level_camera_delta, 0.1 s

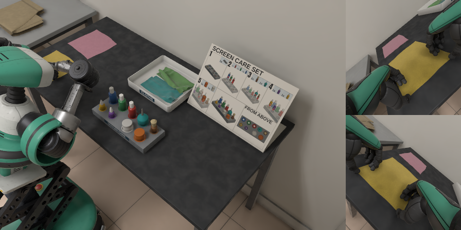R -620 1108 1218, -6 99 9, 48 -5 88, 28, tips 15 25 125, 21 67 125, 4 69 125, -12 64 121, -27 66 110. L -738 1109 1324, 9 99 -6, -80 3 -60, 29, tips 15 -24 124, 21 -67 125, 4 -69 125, -13 -65 122, -27 -67 109. Base. Camera 1124, 1 75 66, 100 -1 0

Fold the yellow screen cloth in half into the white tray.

R502503502500500500492t500506499i500498500m500499500r500499500l500499500 L501502501500500500485t501496499i500500500m500500500r500500500l500499500 B500500500
